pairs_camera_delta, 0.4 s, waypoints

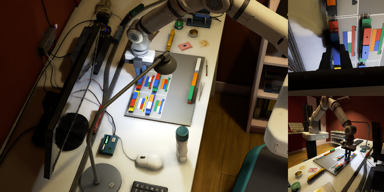R -11 -88 1918, 4 67 75, 97 15 -18, 14. Base. Camera 1421, -4 -66 -75

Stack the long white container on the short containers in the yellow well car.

position x=+0 y=-2 z=-2 rotation rx=+0.1 ry=+0.0 rz=+0.0 grip=+15
